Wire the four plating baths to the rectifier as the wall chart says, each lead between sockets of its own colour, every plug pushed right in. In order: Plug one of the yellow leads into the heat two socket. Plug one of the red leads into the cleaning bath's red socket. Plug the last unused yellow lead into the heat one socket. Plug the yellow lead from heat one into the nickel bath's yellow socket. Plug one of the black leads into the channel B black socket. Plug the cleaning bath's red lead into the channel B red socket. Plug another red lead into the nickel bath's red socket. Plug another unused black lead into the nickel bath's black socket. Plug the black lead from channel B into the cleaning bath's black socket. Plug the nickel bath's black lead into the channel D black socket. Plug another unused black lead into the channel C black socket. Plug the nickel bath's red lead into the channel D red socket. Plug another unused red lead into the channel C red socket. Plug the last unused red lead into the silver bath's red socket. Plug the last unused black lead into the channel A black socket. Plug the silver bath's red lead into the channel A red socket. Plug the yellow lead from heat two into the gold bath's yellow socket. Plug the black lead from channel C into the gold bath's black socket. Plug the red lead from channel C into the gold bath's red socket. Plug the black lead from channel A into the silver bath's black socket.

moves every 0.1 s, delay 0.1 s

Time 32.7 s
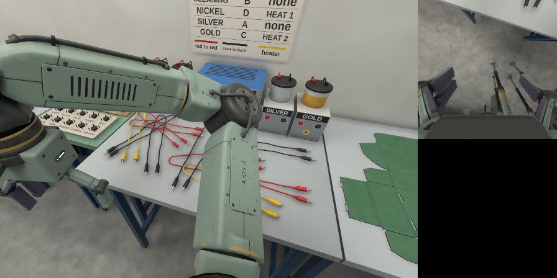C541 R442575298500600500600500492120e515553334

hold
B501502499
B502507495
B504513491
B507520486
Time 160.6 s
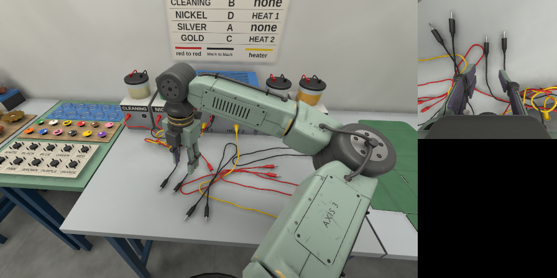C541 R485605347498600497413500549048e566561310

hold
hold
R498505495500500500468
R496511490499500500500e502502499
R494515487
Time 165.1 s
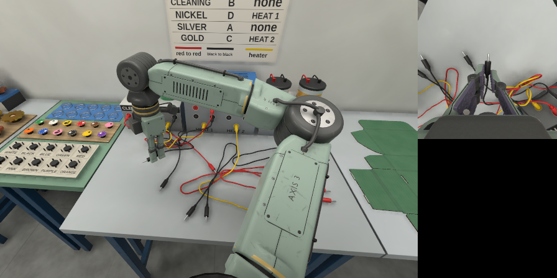C541 R461600354497600497441501581011e546553323

R492498509499549500500e492485499
R500500501499557499500e501483493
R501500500498558499500e501492496
R500500500497558499500e500498499
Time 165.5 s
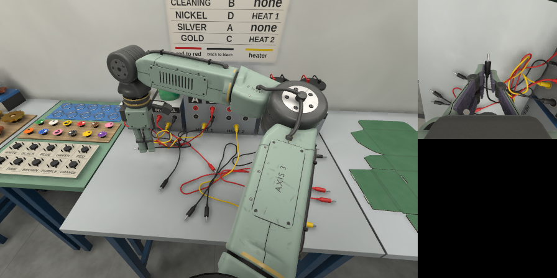C541 R456599360496600498499502600011e541547324

R500500500497558499500
R500500500498558498500e500502501
R499500502498556498500
R490498516499543499500
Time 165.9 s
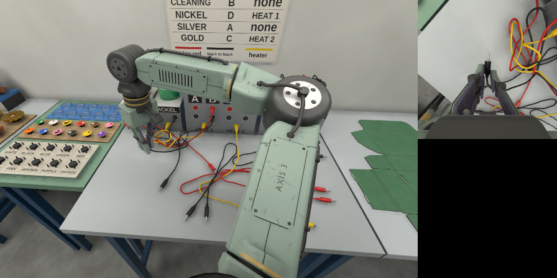C541 R456599360496600498572504569011e541546324

R479495532501528499500
R473494541503521499500e461494512
R472494543504519499500e458494511
R474493542504518499500e457497510
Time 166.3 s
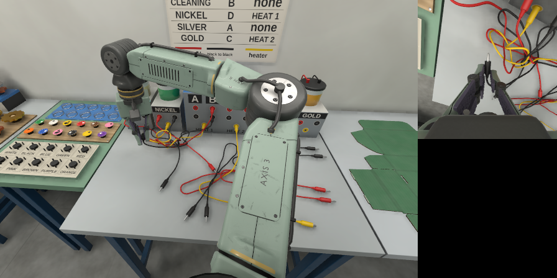C541 R450597370497600499596503527011e530545328

R475495542503518499500e456500509
R485504538503515499500
R494512531503512499500
R500515521503507499500
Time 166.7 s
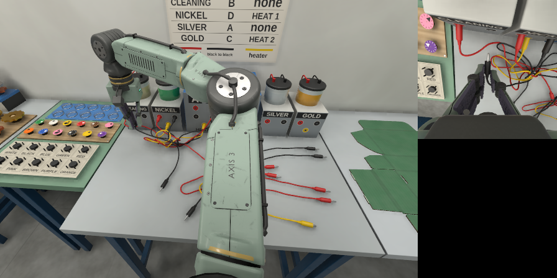C541 R441596387499600503600500503011e513545332

R500512512
R500507505
R500503502
hold
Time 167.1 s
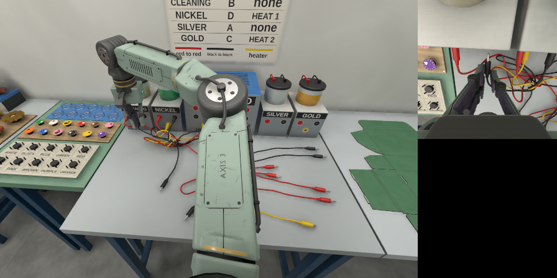C541 R440601393501600505600499496011e510548333

hold
hold
R500500503500501501500
R500500507
R501500510
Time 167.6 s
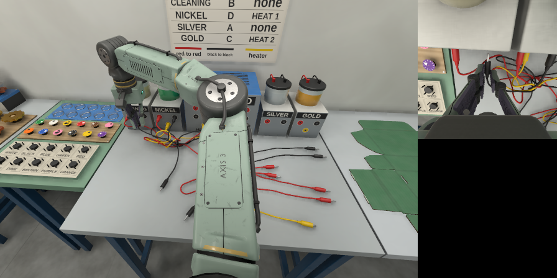C541 R440601394500600506600500496011e510549333

R501501510
R500501510
R501500511500501500500
R501500512
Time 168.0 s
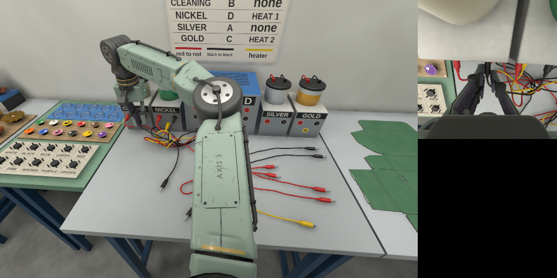C541 R441601397500600505600500496011e507550334

R501501512
hold
hold
R501501503
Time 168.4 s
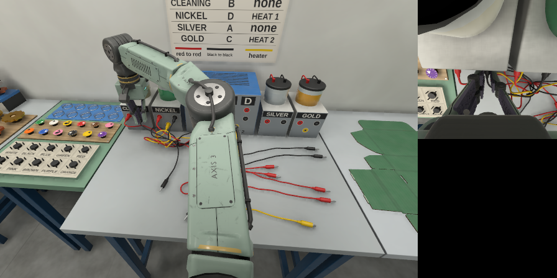C541 R441601400500600503600500495011e504551335

R500501501
hold
R500500501
hold
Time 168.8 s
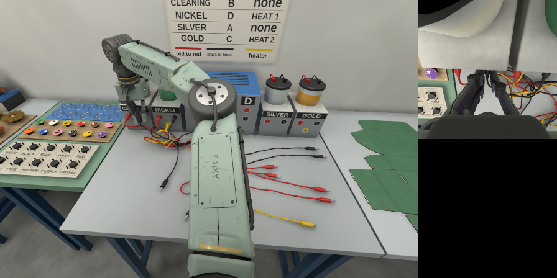C541 R441601399500600505600500495011e506551334

hold
R501500501501500500510
R501500501501500500508
hold
R500500501500500500500
hold
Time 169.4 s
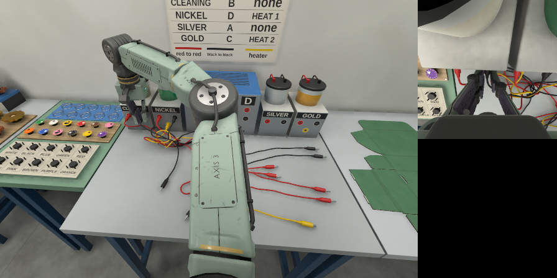C541 R441601400500600505600500495014e506551334

hold
hold
hold
R500486499e497490497
R500472496500499500500e497484494
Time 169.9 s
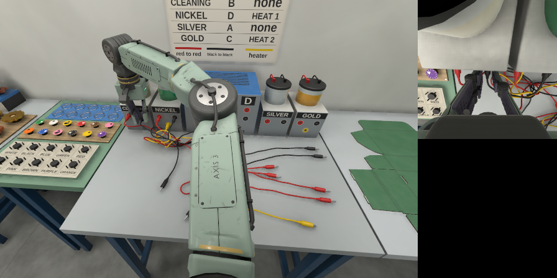C541 R441601400500600505600500495019e506551334

R500467482500492500500e508481493
R503476466500486500529e524483493
R515489458500482500500e542486491
R527502458499481500500e552495490
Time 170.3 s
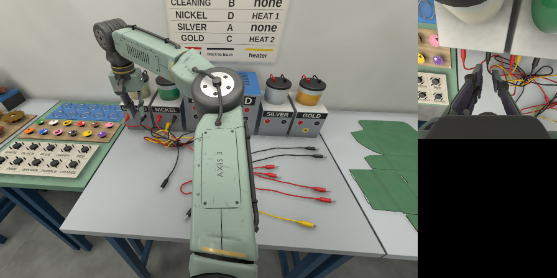C541 R441590393499600505600500505020e510544332

R536510460498481500500e557510492
R539512460498481500500e556516491
R540512461498481500500e553514487
R540512461498481499500e550510482
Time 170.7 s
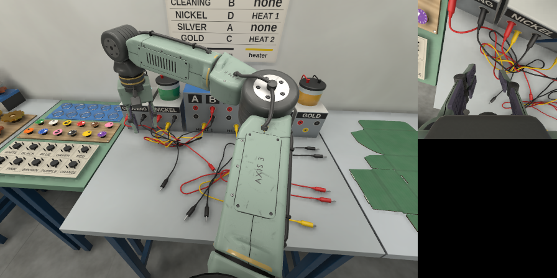C541 R454592376498600505595500531048e532545327

R540513460498481499500e548510479
R537512463499478499500e543512479
R524508476499465499500e527509486
R510504490500451498500e510507496
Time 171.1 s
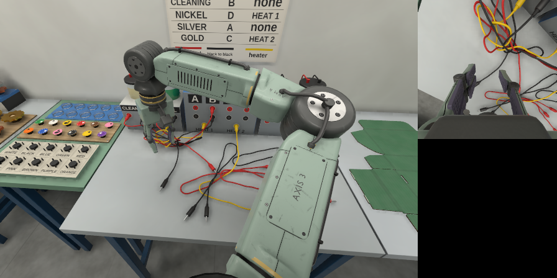C541 R469597360498600504583500556048e551549319

R501501498500442498500e500511504
R499500500500442498500
R500500501501442498500e497516507
R500501500501441498500e497510505
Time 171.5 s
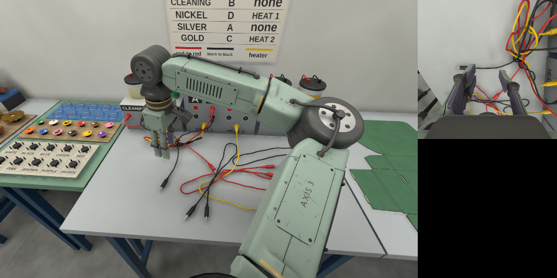C541 R472598357498600503523498597048e554554319

R500501499501441498500e499505502
R500500500502442498500e500497499
R500500500502442498500e501495498
R501501499501444498500e501501500
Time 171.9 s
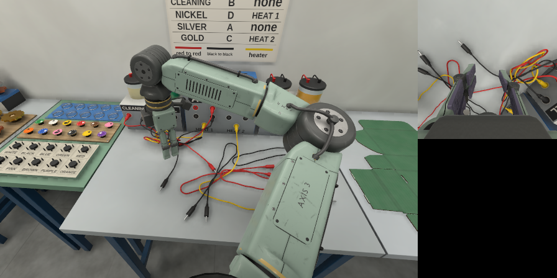C541 R472598357498600503443497582048e553556320

R503509490497460499500
R506517483494478499500e507507497
R505517484495491499500e507497494
R501512490e504492495
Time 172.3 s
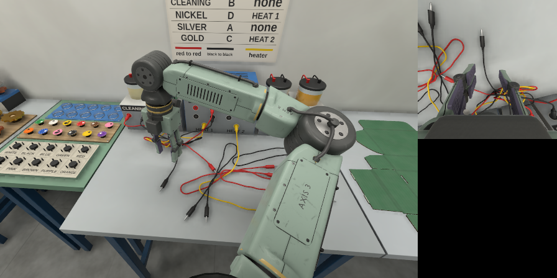C541 R473602354499600499407500537048e555558319

R499506495e503495497
R499503498
hold
hold
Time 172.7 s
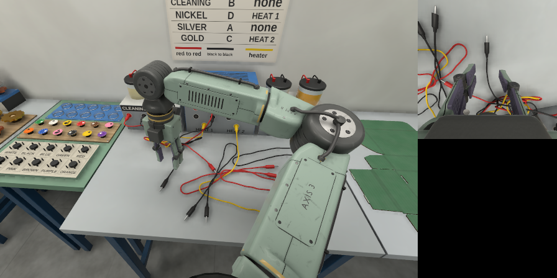C541 R473605351500600497406501535048e556556318

hold
R498507494500500500470
R497514488
R496518485
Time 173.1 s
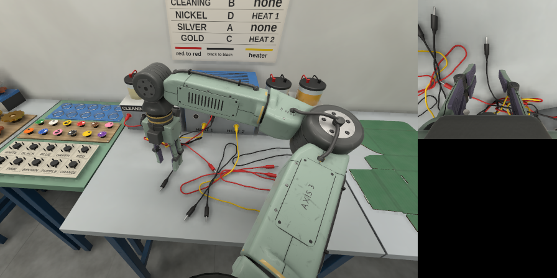C541 R472607350500600497406501535045e556556318

R496518486500500501500
R496518488e504507499
R497519489e504506499
R498514494
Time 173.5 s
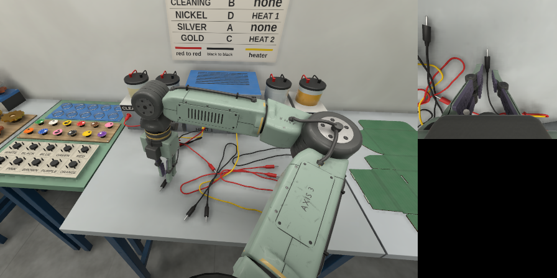C541 R471614344499600497406500535018e557560318

R500509497
hold
R500501500
hold
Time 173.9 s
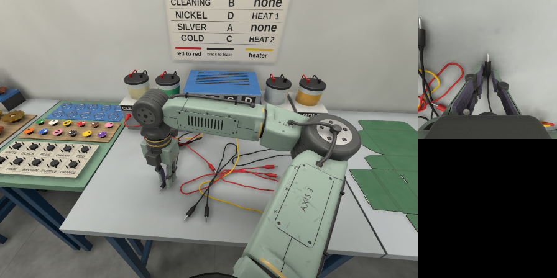C541 R471618343499600497406500535018e558562318

R500500500500499500482
R500500500
hold
hold
hold
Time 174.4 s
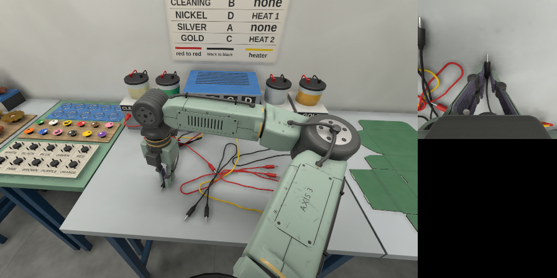C541 R471618343499600497406500534011e558562318

hold
hold
hold
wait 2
R502486504
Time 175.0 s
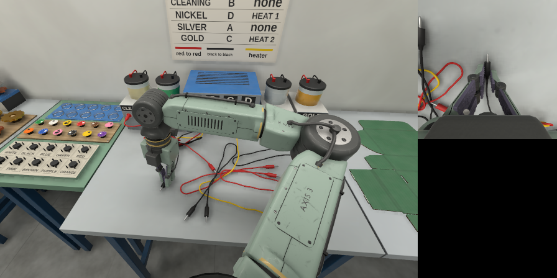C541 R471618343499600497406500534011e557562318

R505472510500501500500
R511463519500506500500e502482494
R518461528500511500500e503480492
R525463534500514500500e504482491
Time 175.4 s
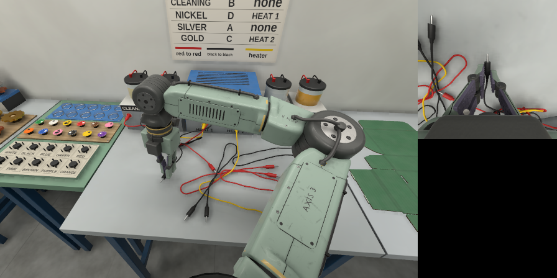C541 R473609347499600497407500537011e558558317

R527470533500517500500e504486492
R519482523500532499500e502485493
R508494509499548498500e500482493
R500500501499557498500e498478492
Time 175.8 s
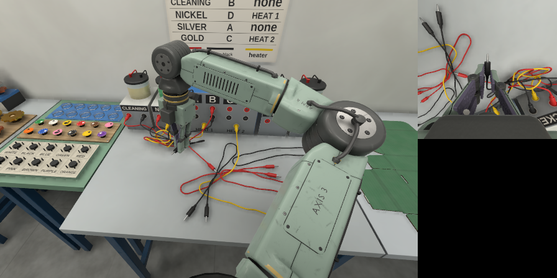C541 R482596359497600497422500562011e559551314

R499500500499558498500
R500500500499557498500e500493497
R500500500499559498500
R500500500499559498500e501503501
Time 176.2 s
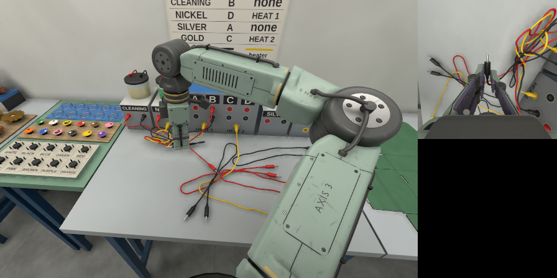C541 R482596359498600497491503600011e558544311

R500500500499559498500
R500500500499558499500e501504501
R503498501499556498500
R518489508500542499500
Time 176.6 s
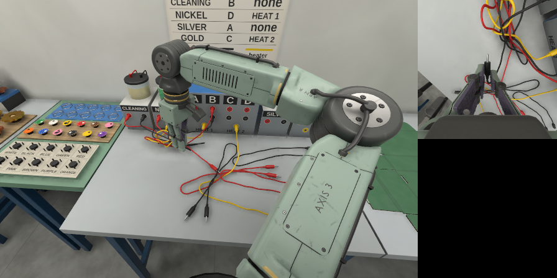C541 R482596359498600497568503574011e559544311

R535479515501526500500
R548481518501516500500
R552489518501514500500
R554497519501515499500e518500480
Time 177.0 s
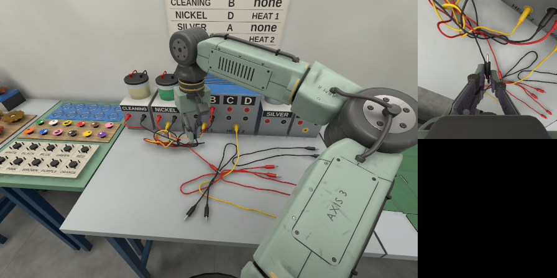C541 R494590364498600499593503537011e563542306

R554499518502514499500e516499481
R555500518502514499500e514500483
R554502518502514499500e513503485
R553508519501515498500e510506490
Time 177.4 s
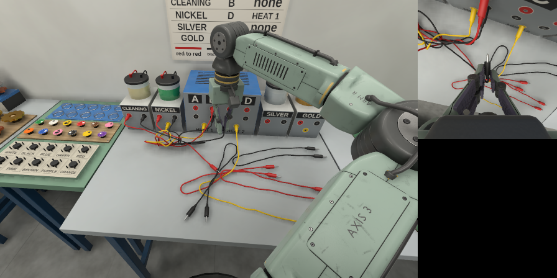C541 R517589371498600501599502517011e570543298

R549514520501514498500e508508494
R533518522502512499500e502509503
R515519523502509499500e496508510
R504516519
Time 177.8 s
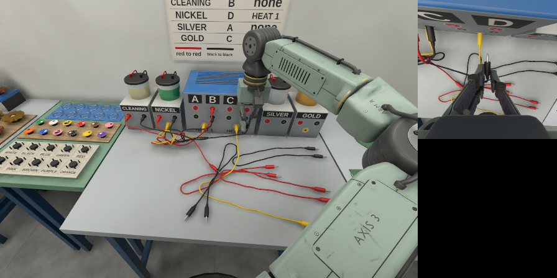C541 R536594379499600503600501497011e573546296

R500512512501502499500
R500506505
hold
R499500500
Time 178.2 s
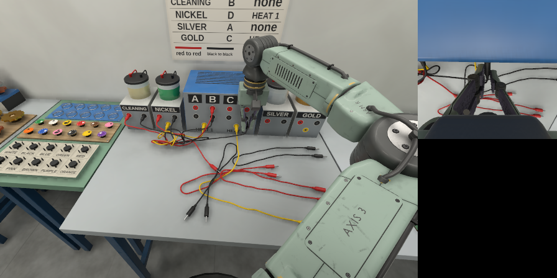C541 R537599385500600504600500493011e572549300

hold
hold
R500500500
hold
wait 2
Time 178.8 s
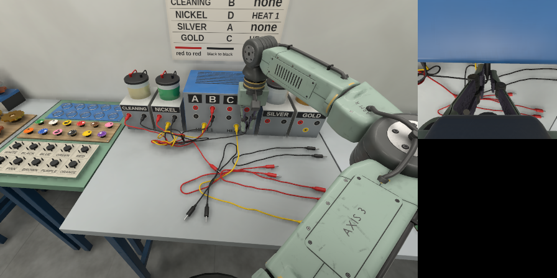C541 R537599385500600504600500493011e572549300

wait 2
R501500504
R501500508
R501501510
R501501510
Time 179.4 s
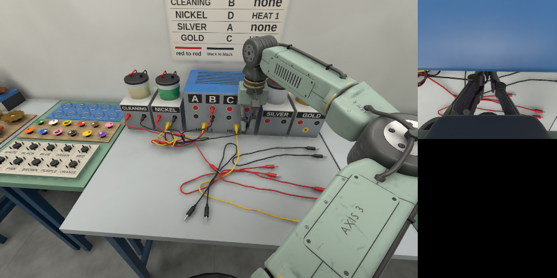C541 R537599387500600504600500493011e571549301

R501500510
R501500512
R501500512
R501500511
